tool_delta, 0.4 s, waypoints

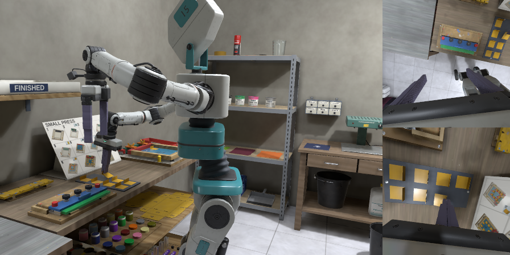R -406 452 1477, -14 99 6, -90 -15 40, 0. L -311 196 1036, 0 100 0, 7 0 100, 128. Base. Camera 1275, 0 15 99, 100 -3 0

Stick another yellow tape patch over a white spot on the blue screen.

R351506474504500500500 L500500500 B500500500
